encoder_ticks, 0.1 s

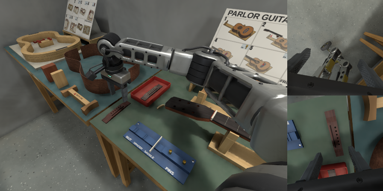R joints 75 28 -73 74 -106 96 -70, 538 -170 907, 1 -2 -100, 92 38 0, 60. L joints 148 90 -126 135 -74 105 -92, 270 329 1033, 0 -1 -100, 65 -76 0, 110. Torso joints 400. Base. Head -30 41. Camera 113 -42 1281, 65 -38 -66, -50 -87 0
2905,2371,1220,2890,839,3145,1256,60,3734,3073,612,3587,1209,3244,998,110,400,0,0,2048,1706,2515

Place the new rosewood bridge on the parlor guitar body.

2891,2346,1216,2888,838,3130,1273,60,3734,3073,612,3587,1209,3244,999,110,400,0,0,2048,1706,2515
